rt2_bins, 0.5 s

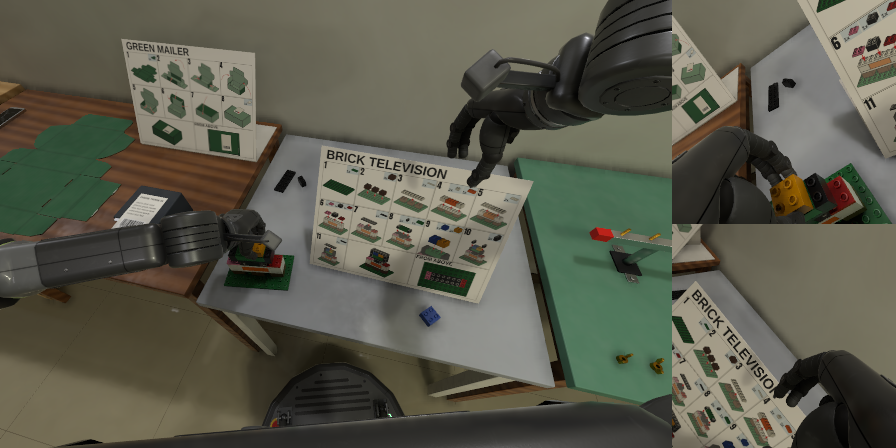R 379 -221 361, 0 0 -100, 100 1 0, 46, tips 15 16 125, 24 77 125, 6 77 126, -10 40 66, -22 39 60. L 403 148 123, 0 -1 -100, -99 12 0, 26, tips 15 -26 124, 24 -66 126, 6 -67 125, -10 -42 56, -22 -42 51. Base. Camera 86 -6 634, 58 -4 -81, -7 -100 0

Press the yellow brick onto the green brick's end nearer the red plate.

0 128 128 128 128 128 128 133 128 128 128 128 128 128 128 128 128 128 128 128 128 128 128 128 128 126 128 127 130 226 128 128 128 128 128 128 128 128 128 128 128 128 128 128 128 128 128 128
